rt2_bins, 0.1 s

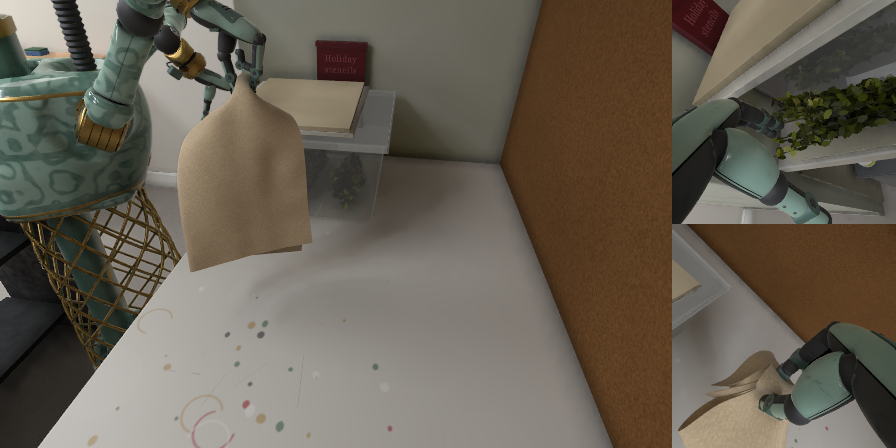R 315 -450 318, 0 0 -100, 81 -59 0, 5, tips 12 23 104, 15 44 106, 5 38 53. L 325 -55 147, 0 0 -100, -100 0 0, 81, tips 13 10 103, 18 -89 104, 3 -89 105. Camera 204 -1045 482, 32 76 -57, 92 -39 1

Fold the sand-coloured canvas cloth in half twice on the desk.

0 128 128 128 128 128 128 254 128 128 128 128 128 128 128 128 128 128 128 128 128 128 128 0 128 128 128 128 128 128 128 128 128
